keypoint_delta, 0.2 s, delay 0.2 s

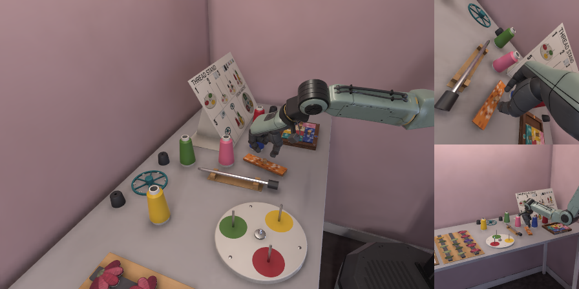R 146 475 679, 13 97 22, -85 0 52, 18, tips 20 30 149, 20 82 150, 8 52 89, -13 49 80. Base. Camera 1363, -2 55 84, 100 3 0

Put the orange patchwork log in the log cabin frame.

R500529500493500504507500496t500506499i500495500m499500500r500500500 B500500500
